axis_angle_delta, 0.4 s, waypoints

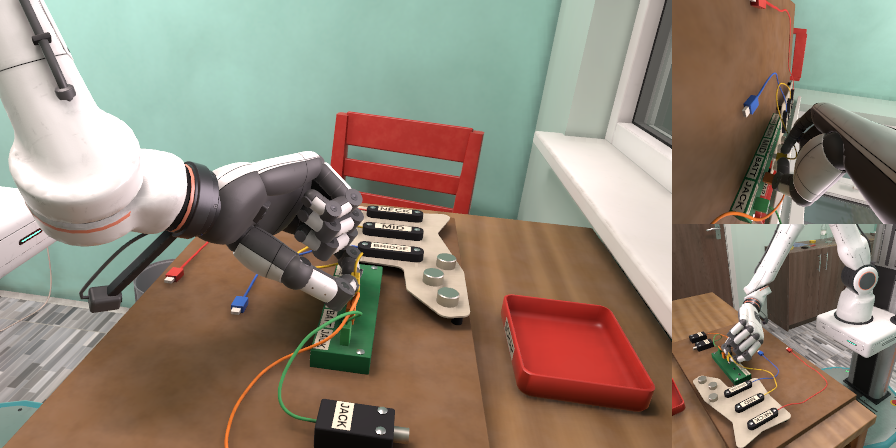R 657 -6 821, 85 5 -52, -1 100 8, 1, tips 24 50 154, 27 80 157, 9 64 89, -14 61 79, -31 60 72. Base. Camera 691 -515 1106, -12 91 -40, 99 15 6

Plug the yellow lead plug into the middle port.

position: -0.1 -0.1 -0.3; rotation: -0.06 0.05 1.00 1.7; gripper: 0.0; thumb: 0.1 0.8 -0.3; index: 0.1 -0.9 -0.4; middle: 0.0 -0.1 0.0; ring: 0.0 0.0 0.0; little: 0.1 -0.1 0.0
base: 0.0 0.0 0.0
